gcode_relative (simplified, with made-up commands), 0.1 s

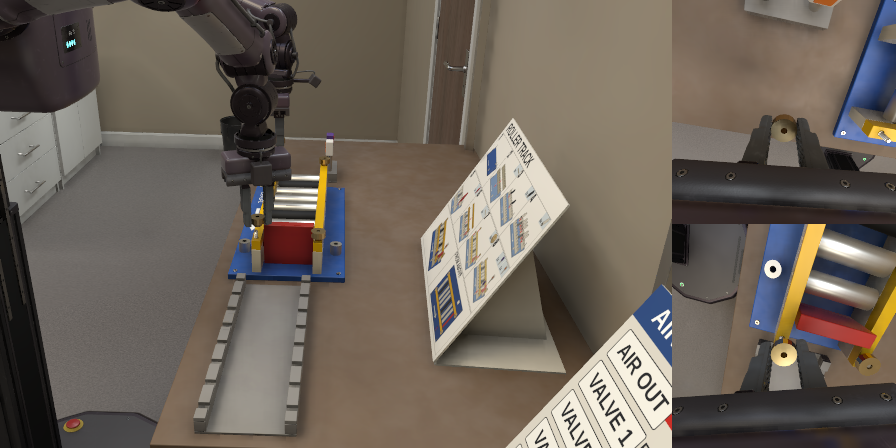R 432 -56 101, 0 1 -100, 93 36 0, 25. L 426 454 86, 0 0 -100, 10 -99 0, 25. Base. Camera 566 -1102 573, 0 91 -42, 100 1 3

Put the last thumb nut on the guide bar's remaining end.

T1 G91 G1 X0.2 Y0.5 Z-0.1 A0.0 B0.0 C0.0 S0.3
T2 G91 G1 X1.1 Y-22.4 Z5.2 A0.0 B0.0 C0.0 S0.0
